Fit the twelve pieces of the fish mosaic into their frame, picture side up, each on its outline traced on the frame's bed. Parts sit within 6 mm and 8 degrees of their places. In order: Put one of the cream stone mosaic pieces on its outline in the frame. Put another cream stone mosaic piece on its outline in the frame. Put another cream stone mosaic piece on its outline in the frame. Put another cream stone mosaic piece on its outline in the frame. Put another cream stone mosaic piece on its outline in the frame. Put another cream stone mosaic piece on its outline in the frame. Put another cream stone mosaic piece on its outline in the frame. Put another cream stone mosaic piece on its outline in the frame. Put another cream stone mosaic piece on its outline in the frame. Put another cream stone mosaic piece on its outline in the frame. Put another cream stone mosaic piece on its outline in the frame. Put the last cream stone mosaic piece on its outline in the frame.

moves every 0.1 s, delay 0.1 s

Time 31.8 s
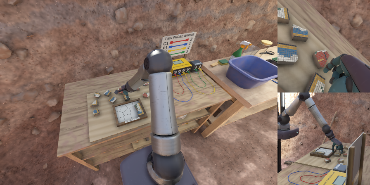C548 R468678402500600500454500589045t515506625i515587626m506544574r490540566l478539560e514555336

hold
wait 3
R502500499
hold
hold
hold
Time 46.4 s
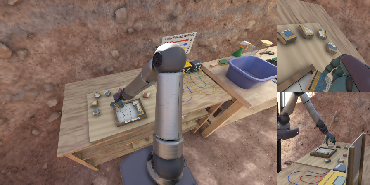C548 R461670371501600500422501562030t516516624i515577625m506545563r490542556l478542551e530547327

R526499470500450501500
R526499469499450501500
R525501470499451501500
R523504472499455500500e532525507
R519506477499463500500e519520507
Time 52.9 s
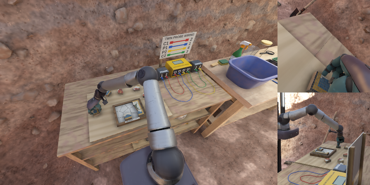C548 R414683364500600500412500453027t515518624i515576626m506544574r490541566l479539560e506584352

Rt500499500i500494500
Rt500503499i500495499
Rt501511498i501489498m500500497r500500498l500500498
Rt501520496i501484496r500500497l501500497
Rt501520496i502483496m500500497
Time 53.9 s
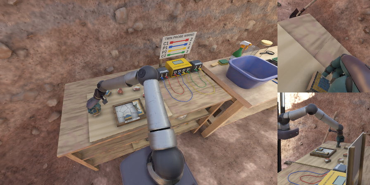C548 R414679364500600500412500453023t515520624i515572625m506544568r490540561l479540555e507582351

R509473497500508500500m500500497r500501497l500500498
R518474494500517500500
R528478491500527500500m500500497r500501498l500501498
R537484488500536500500
R544490486500543500500m500501498r500501498
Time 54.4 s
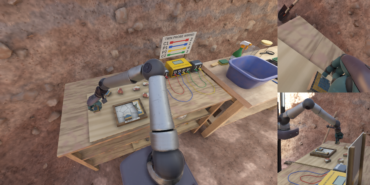C548 R421670362500600500403500477023t515520624i515572625m506544564r490541557l478541552e515567345

R547496485500546500500
R549498485500548500500l500501499
R549499485500548500500
R549499485500548500500
R548499485500548500500
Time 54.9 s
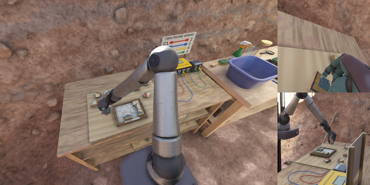C548 R440669356500600500409500542024t515520624i515572625m506545563r490542556l478542551e515547327

R548499485501548500500e467469449
R547500486501547499500e467476454
R546502487501545499500
R540503489500539499500
R531505491500530499500
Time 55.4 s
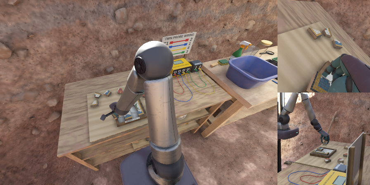C548 R459670351499600500454500589024t515520624i515572625m506545563r490542556l478542551e504537310

R520504493500520499500
R511503496
hold
hold
hold
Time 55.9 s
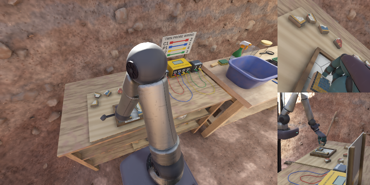C548 R464671349500600500470500595024t515520624i515572625m506545563r490542556l478542551e501537308

R500499499500500500500
hold
Rt500520496r499501500
R501500499
R501502500
R500505500500499500500
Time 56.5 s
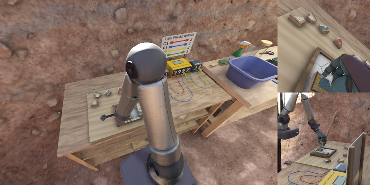C548 R464671349500600500470500595024t514520624i515572625m506545563r490543556l478542551e501537308

R500507500
R500509499
R501509500
R502509500
R503509500500500501500
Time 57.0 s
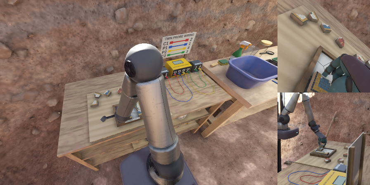C548 R463675349501600500469500595024t514520624i515572625m506545563r490543556l478542551e500540313

R502508499
R502508498
R500507498
R500505498
R500503498
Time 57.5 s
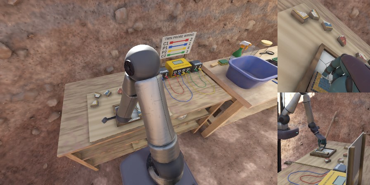C548 R464679349500600500469500595024t514520624i515572625m506545563r490543556l478542551e499542317

R501501499
hold
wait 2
Rt501510498i501490498
Rt500499500i500499500
R501496499t500498500i500502500
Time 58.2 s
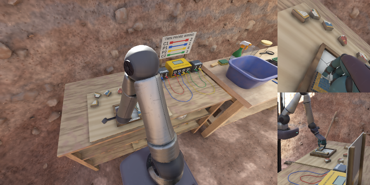C548 R464679349500600500469500595025t514519624i514572625m506545563r490543556l478542551e498543317

R501493499t500496500i500504500
R501488499t500491500i500511500m500499503r500499502l500499501
R500485500t501490500i501511500m500500506r500500504l501498505
R494485504t501494500m500500506r500499504l500499504
R485487510500501500500i500503500m500500506r501497504l501498504
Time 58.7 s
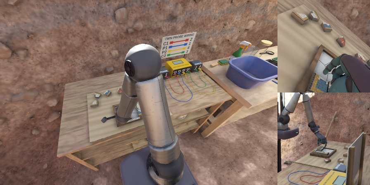C548 R463676349500600500469500595039t514509625i515583626m506544567r490542559l478540553e499541314

R471492519500503500500m500499505r500498504l501499504
R458496527500504500500i500499500m500499504r500498504l501499504
R447498535500505500500m500500503r500500502l500501503e464515500
R441499539500505500500r500500502l500500502e463519504
R438499541500505500500r500500502e466523510
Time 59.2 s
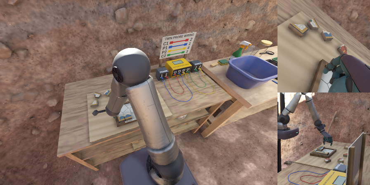C548 R449673359500600500473500596040t515509624i515584626m506544574r490540564l478539559e492541310

R437499541500506500500e471527517
R437499541500506500500
R438499540500506500500
R441502539500505500500
R445505536500505501500
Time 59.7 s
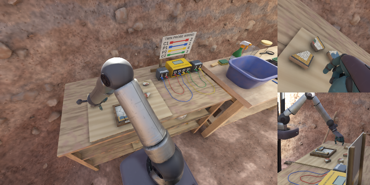C548 R423673376501600499481501598040t515509624i515584626m506544574r490540566l478539560e480552318

R456509529
R468511521501503501500
R482511512
R492509505
R498506501
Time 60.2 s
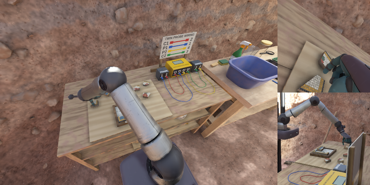C548 R407678386500600500486500599040t515509624i515584626m506544574r490540566l478539560e473568326

hold
hold
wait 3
R502498500
hold
hold
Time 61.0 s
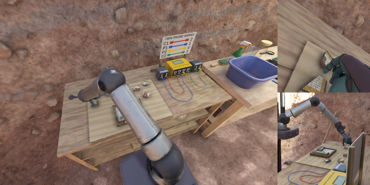C548 R407678386500600500486500599040t515509624i515584626m506544574r490540566l478539560e472568326

hold
R501504499
R501510499
R501512499
R501509500
hold
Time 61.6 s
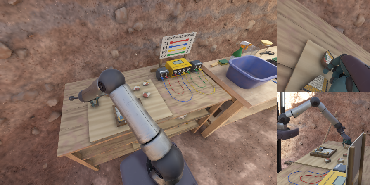C548 R407681386500600500486500599040t515509624i515584626m506544574r490540566l478539560e471570327

hold
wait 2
Rt500504500i500496500
hold
Rt500504500i500495500
Rt500504500i500495500
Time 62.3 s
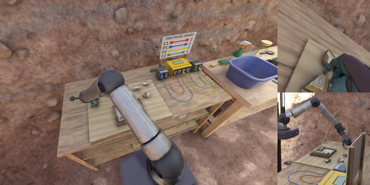C548 R407682386500600500486500599035t515512624i515581626m506544574r490540566l478539560e471570327

Ri500495500
Rt500504500i500495500
Rt500504500i500495500
Ri500496499
Rt501510499i501489498m500500498r500501498l500501498
Rt502517497i502483496m500500497r500500497l501500497
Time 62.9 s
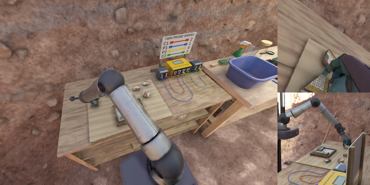C548 R407682386500600500486500599030t515515625i515576626m506544574r490540566l478539560e471570327

R501497499t502519496i502482496l501501497
R501493499t501520496i502481496m500500497r500500497l501501497
R501486499m500500497r500500497
R502480499i502480496m500500497l500500498
R503475499500503500500m500500497r500500497l500500498
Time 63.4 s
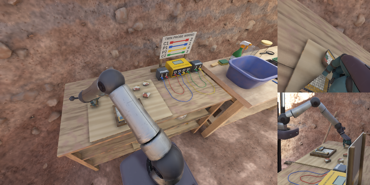C548 R407680386500600500486500599028t515516624i515575625m506544569r490540561l479540555e472568327

R506472498500508500500e504486492
R511474496500518500500m500500497r500501497l500501498
R517478494500528500500
R523485493500539500500m500500497r500501498l500501498
R527491493500545500500
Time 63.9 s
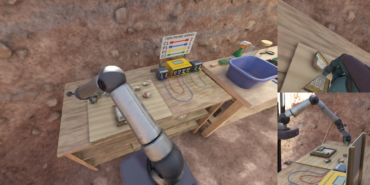C548 R410670385500600500507500600028t515516624i515574625m506544565r490541558l478541553e472564323

R529496492500550500500
R530499491500551499500m500501498r500501499e485515498
R531499491500552499500e486517501
R531499491500552499500e488519505
R531499491500552500500r499502499e493519509
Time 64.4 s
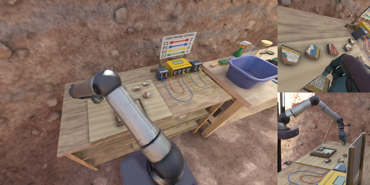C548 R422669382500600500570500572028t515516624i515574625m506545562r490542556l478541551e468568322

R530500491500552500500e496520512
R531500491499552500500e502520517
R530499491499552500500e511519524
R531499491499552500500e520519532
R531499492500552499500e527517533
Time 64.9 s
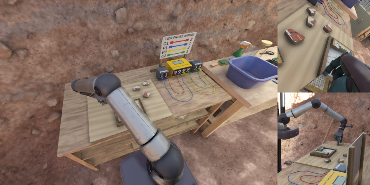C548 R434669378499600500600500507028t515516624i515574625m506545562r490543556l478541551e470575329

R532500492499552499500e536517537
R531499492499552500500e543513536
R531499492499552500500e552512537
R531498492500551500500e560511536
R530500491500550500500e566512533
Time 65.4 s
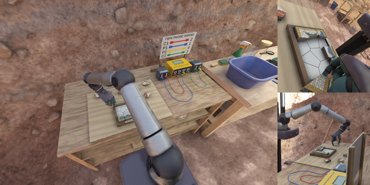C548 R446669375500600500578500438028t515516624i515574625m506545562r490543556l478541551e488580344

R529502492500548500500e569514529
R524503493500542500500e563514522
R519503495500532500500e551514516
R512503496500521500500e535511510
R507502497e519507505
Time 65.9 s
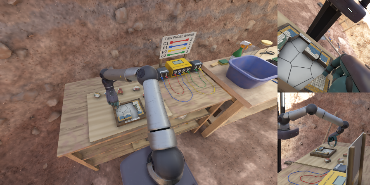C548 R455671372500600500530500405028t515516624i515574625m506545562r490543556l478541551e511584352

R503500498499505501500e508503502
hold
Rt500519497
R501499500500500500500
R501501500
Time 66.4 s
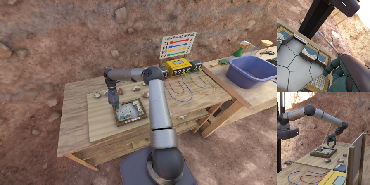C548 R456671372500600500523500403028t514516624i515574625m506545562r490543556l478541551e513585353

R501507499
R501514499501499500500
R501516499
R500514499
R500511500
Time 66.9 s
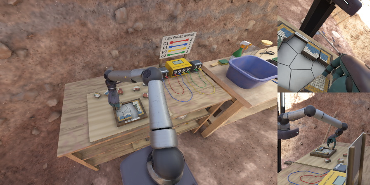C548 R456675372500600500524500403029t514516624i515574625m506545562r490543556l478541551e512588354

R499509500
R499506500
hold
hold
hold
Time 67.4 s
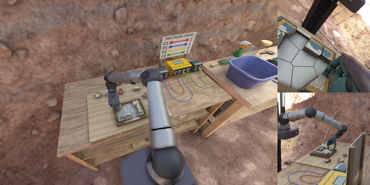C548 R456679372500600500524500403029t514516624i515574625m506545562r490543556l478541551e511589354

R501500500t501515498i502485497
R501499500t500505499i500495499e503506502
R501496500t500499500i500501500e506508503
R501493499t500497500i500503500e507505502
R501488499t500495500i500505500e505501501
R502485500500499500500t501484500i501518500m500499505r500498504l500499502e503496499
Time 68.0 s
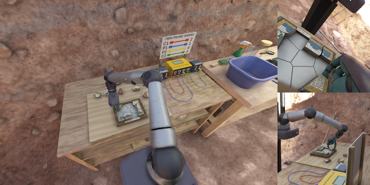C548 R456677372500600500524500403033t514513624i515577625m506545562r490543556l478541551e513591355

R506486506500494500500t501488500i500516500m500498507r500499504l501498505
R510489515500487500500i501511500m500499509r500498507l500499504
R519493529500475500500m500500506r500500504
R527497541500465500500m500500505r500500503l500500502e481505499
R534499551500456500500r500500502e479504498
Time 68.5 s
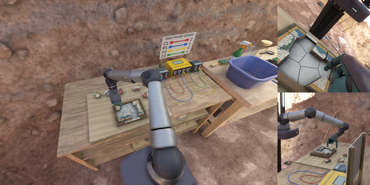C548 R461673380499600500545501411052t515501624i515593626m506544572r490541562l478540556e511591354

R537499557500450500500r500500502e482504498
R539499561500447500500r500500502l501500502
R541499562501446499500r500500502
R541499563501446499500
R541499562501446499500r500499501l500500501
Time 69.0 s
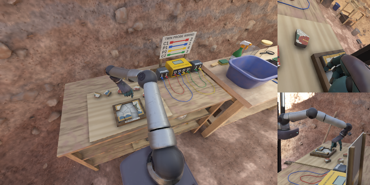C548 R476673405499600500593501463052t515501624i515593626m506543574r490541565l479540559e508591354

R539501560501448499500l500499501
R537504555501452499500
R530508545501461500500
R522511533501470500500
R513511519501482500500
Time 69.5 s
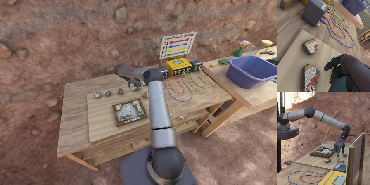C548 R489675426500600499597500524052t515501624i515593626m506543574r490540566l478539560e515589354

R506511508
hold
hold
hold
hold
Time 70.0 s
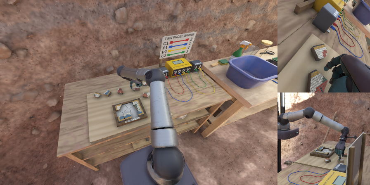C548 R490678428500600500595500531052t515501624i515593626m506543574r490540566l478539560e517590355

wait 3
R500500499
hold
hold
R500505499
R500510499
R500512499
R501510499
hold
